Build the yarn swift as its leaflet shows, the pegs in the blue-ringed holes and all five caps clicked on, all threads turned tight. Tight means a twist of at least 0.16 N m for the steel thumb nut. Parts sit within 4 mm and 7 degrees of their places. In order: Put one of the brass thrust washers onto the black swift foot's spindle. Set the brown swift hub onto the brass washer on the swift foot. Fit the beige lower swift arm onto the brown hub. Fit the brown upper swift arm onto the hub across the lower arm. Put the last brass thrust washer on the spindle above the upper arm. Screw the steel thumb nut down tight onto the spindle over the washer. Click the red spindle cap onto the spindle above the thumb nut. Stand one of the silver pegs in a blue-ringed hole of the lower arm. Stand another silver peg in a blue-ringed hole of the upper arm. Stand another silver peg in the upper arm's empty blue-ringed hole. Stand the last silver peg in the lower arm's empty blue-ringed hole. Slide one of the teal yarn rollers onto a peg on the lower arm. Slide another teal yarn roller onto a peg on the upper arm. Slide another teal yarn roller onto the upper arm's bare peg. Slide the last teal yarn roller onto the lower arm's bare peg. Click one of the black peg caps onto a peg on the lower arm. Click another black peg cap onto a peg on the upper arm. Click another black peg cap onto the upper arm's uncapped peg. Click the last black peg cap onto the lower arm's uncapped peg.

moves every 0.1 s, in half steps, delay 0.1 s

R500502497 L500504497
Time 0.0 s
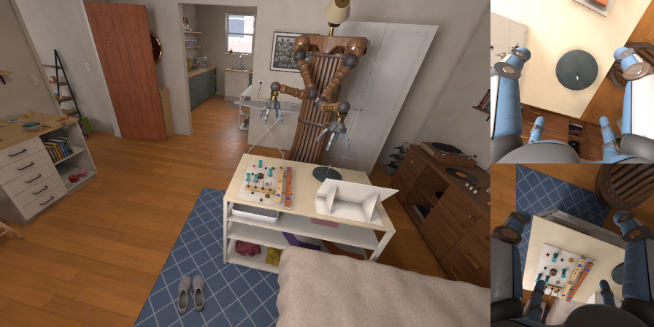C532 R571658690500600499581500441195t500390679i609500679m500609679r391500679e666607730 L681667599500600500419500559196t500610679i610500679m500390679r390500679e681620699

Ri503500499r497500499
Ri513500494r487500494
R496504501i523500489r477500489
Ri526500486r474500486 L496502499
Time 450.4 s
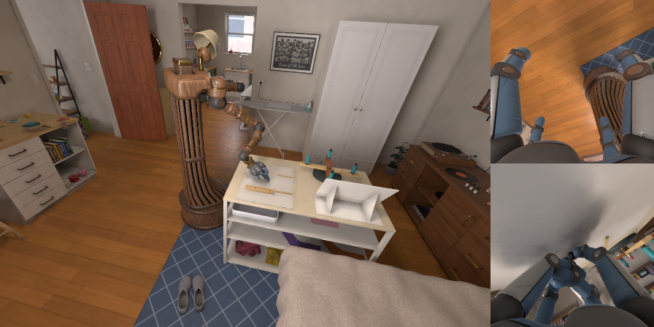C532 R561742581571570498570429498000t500519646i517500681m500477611r484500681e548676677 L404680864500600500599500512196t500610679i610500679m500390679r390500679e501619816

R504484499500500517500e506478523
R504490499501500527500
R507494499501500533500
R507494499501502535500
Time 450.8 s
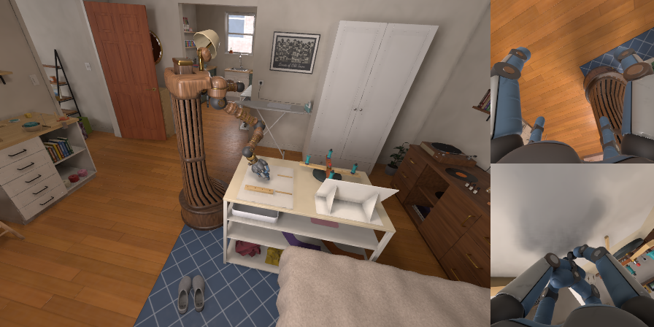C532 R561738581558582498582442498000t500519647i517500681m500477611r484499681e548673681 L404680864500600500599500512196t500610679i610500679m500390679r390500679e501619816

R509496497503502537500e500482528
R510496499503500537500e501482524
R509496497501500538500e500486523
R507496499501500538500e500488520
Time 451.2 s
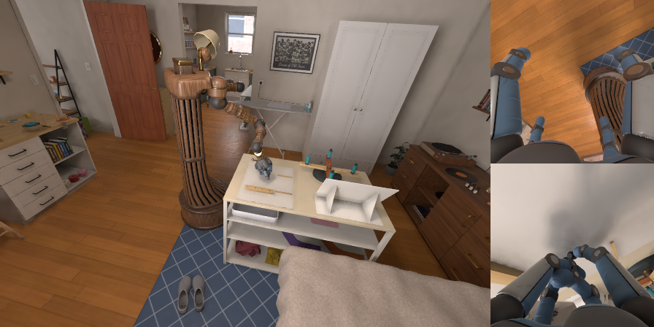C532 R561737581533594499594467497000t500519646i517500681m500477611r484499681e548671683 L404680864500600500599500512196t500610679i610500679m500390679r390500679e501619816

R509498497500500537500
R510498499500500537500
R510498499501500538500
R511498497501500538500
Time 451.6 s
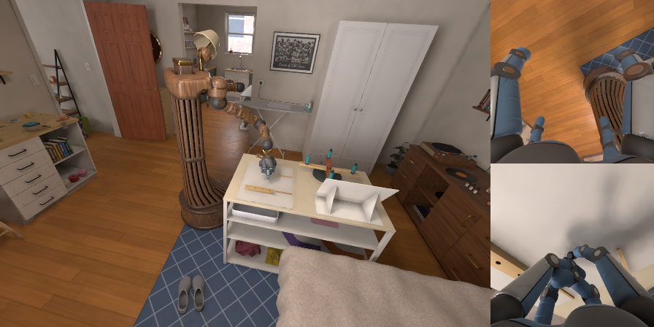C532 R561736581506600500600494496000t500519646i517500681m500477611r484499681e549671682 L404680864500600500599500512196t500610679i610500679m500390679r390500679e501619816

R514502497503500537500e507488501
R514506497503500537500e507488499
R513508499503500537500
R511510497500500537500
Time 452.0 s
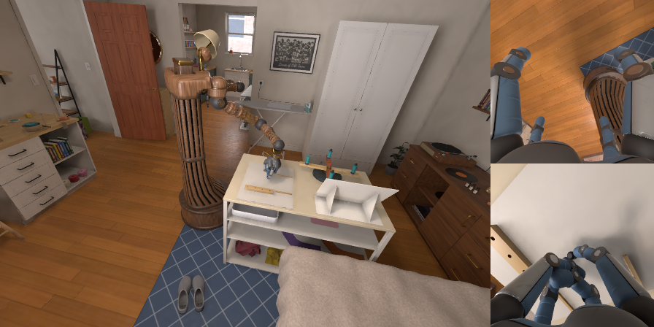C532 R562736581478598501598522496000t500519647i517500681m500477611r484499681e551670677 L404680864500600500599500512196t500610679i610500679m500390679r390500679e501619816

R511510497501500535500
R510512499501500535500
R507512499501500533500e513484496
R507512499501500530500e520470500
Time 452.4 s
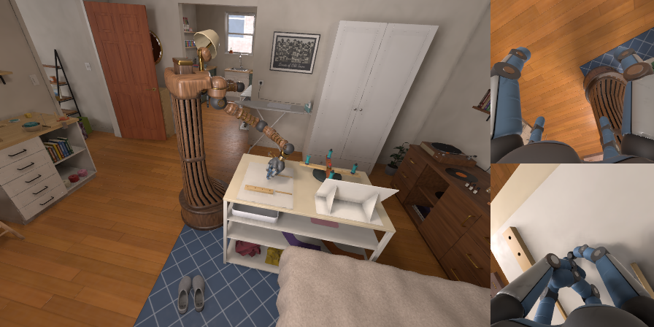C532 R563737581453588502588547497000t500520646i517500681m500477611r484499681e554670671 L404680864500600500599500512196t500610679i610500679m500390679r390500679e501619816

R510510499501500527500e513480499
R509512497500500525500e504494496
R506512497500500523500e507488499
R504512499503500520500e511478503
